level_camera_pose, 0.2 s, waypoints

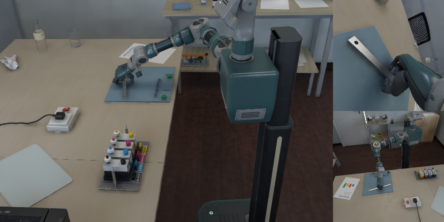R -273 1007 1713, -3 94 35, -100 1 -9, 16, tips 18 25 106, 17 68 108, 7 43 74, -10 40 66, -22 40 60. Base. Camera 1768, -3 57 82, 100 5 0
R432752678497594535400501491016t500500500i500500500m500500500r500500500l500500500 B500500500

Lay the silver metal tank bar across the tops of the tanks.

R432752678497594534401501490007t500505500i501492500r500500499 B500499500
